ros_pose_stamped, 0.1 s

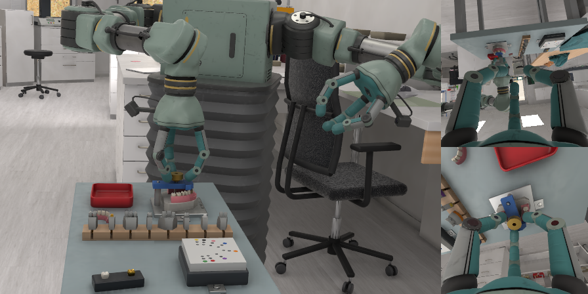R 544 39 73, 0 0 -100, -90 43 -1, 32, tips 0 -24 147, 21 12 146, -21 12 147. L 506 313 192, 36 -70 -62, 73 62 -29, 31, tips 0 26 146, 19 -11 145, -19 -11 145. Base. Camera 1608 321 381, -96 -18 -22, -20 98 6
right_pose: {position: {x: 0.5435, y: 0.0388, z: 0.0733}, orientation: {x: -0.532, y: 0.847, z: -0.002, w: 0.001}}
right_gripper: {position: 0.0324}
right_thumb: {thumb_x: 0.0000, thumb_y: -0.0242, thumb_z: 0.1467}
right_index: {index_x: 0.0212, index_y: 0.0122, index_z: 0.1462}
right_middle: {middle_x: -0.0209, middle_y: 0.0118, middle_z: 0.1470}
left_pose: {position: {x: 0.5062, y: 0.3130, z: 0.1920}, orientation: {x: 0.320, y: 0.842, z: -0.292, w: 0.323}}
left_gripper: {position: 0.0310}
left_thumb: {thumb_x: 0.0000, thumb_y: 0.0261, thumb_z: 0.1456}
left_index: {index_x: 0.0192, index_y: -0.0111, index_z: 0.1450}
left_middle: {middle_x: -0.0192, middle_y: -0.0111, middle_z: 0.1450}
base: {forward: 0.0000, left: 0.0000, turn_left: 0.000}

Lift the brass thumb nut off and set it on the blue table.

right_pose: {position: {x: 0.5433, y: 0.0391, z: 0.0729}, orientation: {x: -0.276, y: 0.961, z: -0.002, w: 0.002}}
right_gripper: {position: 0.0230}
right_thumb: {thumb_x: 0.0000, thumb_y: -0.0197, thumb_z: 0.1467}
right_index: {index_x: 0.0177, index_y: 0.0102, index_z: 0.1468}
right_middle: {middle_x: -0.0164, middle_y: 0.0093, middle_z: 0.1470}
left_pose: {position: {x: 0.5020, y: 0.3115, z: 0.1835}, orientation: {x: 0.473, y: 0.789, z: -0.192, w: 0.342}}
left_gripper: {position: 0.0385}
left_thumb: {thumb_x: 0.0000, thumb_y: 0.0274, thumb_z: 0.1468}
left_index: {index_x: 0.0237, index_y: -0.0133, index_z: 0.1464}
left_middle: {middle_x: -0.0237, middle_y: -0.0133, middle_z: 0.1464}
base: {forward: 0.0001, left: 0.0001, turn_left: 0.000}
